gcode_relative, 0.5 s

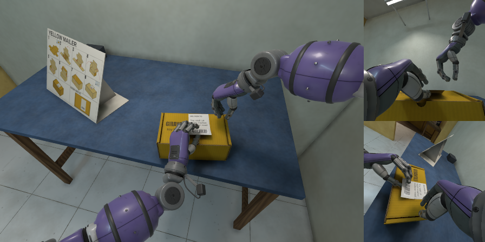R 561 -142 153, -7 -12 -99, 52 84 -14, 11, tips 15 34 125, 21 60 126, 4 60 125, -12 60 122. L 511 -47 123, 78 -51 -38, -56 -28 -78, 17, tips 15 -31 125, 21 -63 126, 4 -62 125, -12 -63 121. Base. Head 0 48. Camera 139 0 590, 67 0 -74, 0 -100 0

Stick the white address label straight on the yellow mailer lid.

T1 G91 G1 X0.0 Y0.0 Z0.0 A0.0 B0.0 C0.0 S10.3
T2 G91 G1 X-8.1 Y0.2 Z0.8 A0.0 B0.0 C-0.8 S17.2
T2 M100 (thumb) -0.3 -0.1 -1.0
